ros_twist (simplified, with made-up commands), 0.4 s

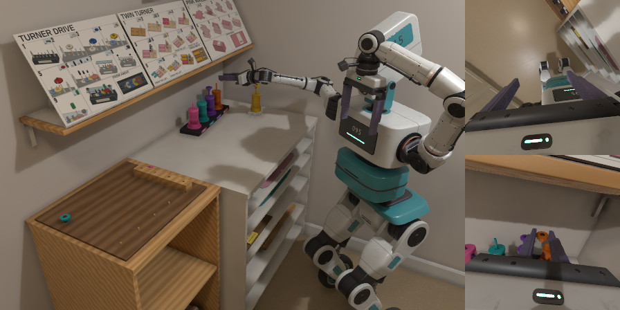R 329 -850 227, 52 -83 -17, -85 -53 0, 33. L 275 133 352, 0 0 -100, 0 -100 0, 128. Base. Camera 1131 1040 876, -36 -80 -48, -91 41 0

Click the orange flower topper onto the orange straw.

right_twist: {linear: {x: -0.006, y: -0.149, z: -0.018}, angular: {x: 0.16, y: 0.11, z: 0.00}}
right_gripper: {position: 0.022}
left_twist: {linear: {x: 0.000, y: 0.000, z: 0.000}, angular: {x: 0.00, y: 0.00, z: 0.00}}
left_gripper: {position: 0.128}
cmd_vel: {linear: {x: 0.000, y: 0.000}, angular: {z: 0.000}}
